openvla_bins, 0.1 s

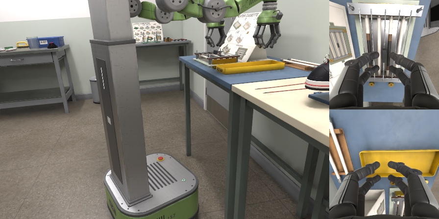R 467 -298 1068, 6 93 35, -98 11 -14, 17, tips 18 -16 146, 18 16 146, -18 17 146, -18 -17 147. L 295 -378 1342, 6 93 35, -98 12 -15, 23, tips 18 19 146, 18 -19 146, -18 -19 147, -18 19 146. Base. Camera 1055, -6 -94 -35

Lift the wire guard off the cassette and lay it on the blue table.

128 128 128 128 128 128 34 128 128 128 128 128 128 128 128 128 128 128 128 129 135 130 128 128 128 45 128 128 128 128 128 128 128 128 128 128 128 128 128 128 128
